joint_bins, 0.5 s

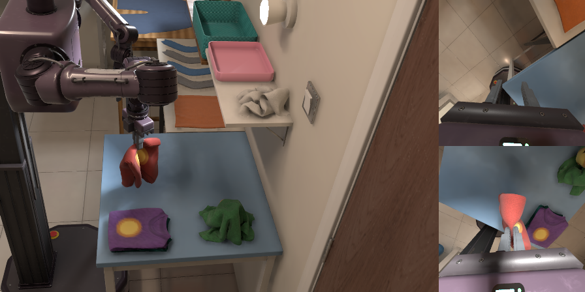R joints 103 22 -115 128 -67 -2 -21, 317 -60 229, -1 0 -100, 56 -83 0, 6. L joints 73 91 -111 132 -60 -24 -6, 259 329 140, -1 0 -100, 76 -65 0, 41. Torso joints 830. Base. Camera 327 -1248 1203, 17 76 -63, 99 -14 9

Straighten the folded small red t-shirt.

127 129 126 119 130 131 119 13 129 119 129 121 124 133 132 95 128 58 128 128
